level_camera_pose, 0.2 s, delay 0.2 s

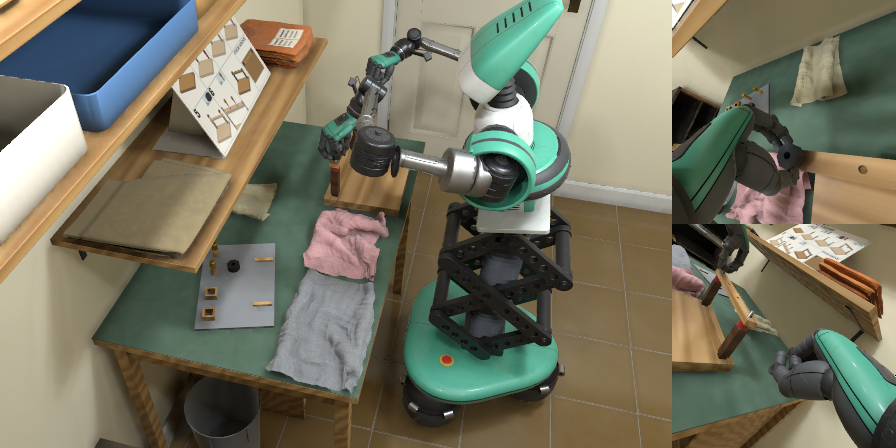R 132 1123 1913, -40 86 -32, -68 -51 -53, 0, tips 35 65 102, 20 42 64, 5 40 64, -10 38 59, -22 37 55. L 3 1101 1511, 1 100 -2, 94 0 35, 29, tips 14 -23 125, 23 -67 125, 6 -66 125, -10 -43 56, -22 -41 51. Base. Camera 1286, 0 67 74, 100 0 0
R533781728460586468432449447000t500500500i500500500m500500500r500500500l500500500 L501775628501600498594500535029t500500500i500500500m500500500r500500500l500500500 B500500500

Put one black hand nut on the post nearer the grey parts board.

Rt500500501r500499500 L501777628501600498594500535014t503488498i499509498m500504499
